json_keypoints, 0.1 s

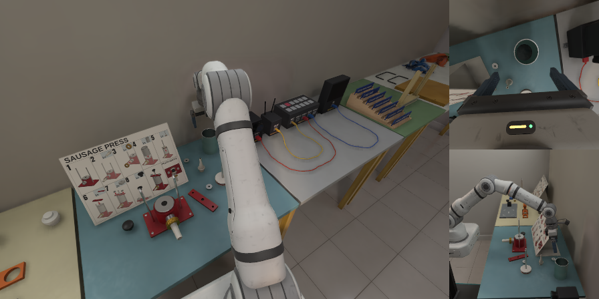R 751 -166 223, 20 -9 -97, -9 -99 7, 110. Base. Camera -3 114 775, 66 -32 -67, -44 -90 0
{"arm": {"points": [726.5, -155.1, 339.6, 757.1, -101.5, 217.8, 744.9, -230.6, 227.5]}, "base": [0.0, 0.0, 0.000]}

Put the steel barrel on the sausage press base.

{"arm": {"points": [755.6, -168.3, 319.5, 771.6, -110.0, 197.2, 764.1, -239.6, 203.5]}}
